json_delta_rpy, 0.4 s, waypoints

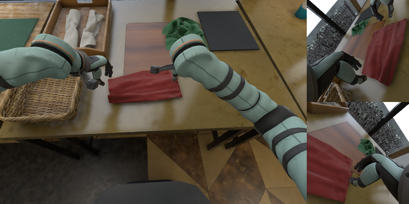R 542 -101 68, -1 0 -100, 99 -16 -1, 27, tips 13 20 104, 18 58 106, 3 60 105. L 524 135 80, 0 0 -100, -91 42 0, 26, tips 13 -21 104, 18 -59 106, 3 -59 105. Base. Head -3 46. Camera 206 -3 484, 48 -4 -88, -5 -100 1

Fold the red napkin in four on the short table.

{"right": {"position": {"x": 28.8, "y": 7.4, "z": 0.0}, "rotation": {"roll": -0.2, "pitch": -0.3, "yaw": -7.9}, "grip": 0.35, "thumb": {"thumb_x": 0.0, "thumb_y": -1.2, "thumb_z": -0.1}, "index": {"index_x": 0.0, "index_y": 1.4, "index_z": -0.1}, "middle": {"middle_x": 0.0, "middle_y": 0.5, "middle_z": -0.5}}, "left": {"position": {"x": 15.2, "y": 18.4, "z": 14.9}, "rotation": {"roll": -0.5, "pitch": -0.5, "yaw": -20.5}, "grip": 0.35, "thumb": {"thumb_x": 0.0, "thumb_y": 1.8, "thumb_z": -0.1}, "index": {"index_x": 0.0, "index_y": -1.3, "index_z": -0.1}, "middle": {"middle_x": 0.0, "middle_y": 0.4, "middle_z": 0.1}}, "base": {"forward": -0.1, "left": 0.0, "turn_left": 0.0}}
